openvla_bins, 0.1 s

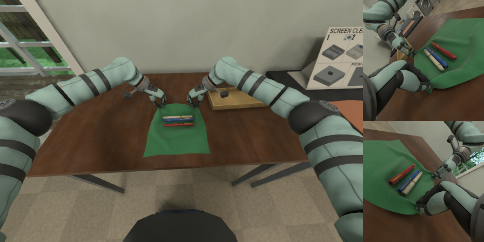R 59 -73 577, -1 61 80, -100 0 -1, 0, tips 12 32 104, 18 41 105, 4 41 105. L -105 -71 574, -1 60 80, -100 6 -5, 0, tips 12 -33 105, 17 -44 106, 3 -42 106. Base. Head -2 38. Camera 454, 1 -61 -80

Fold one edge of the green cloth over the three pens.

129 131 122 131 128 128 0 128 128 128 128 128 128 128 128 128 127 131 122 132 128 128 0 128 128 128 128 128 128 128 128 128 128 128 128 128 128
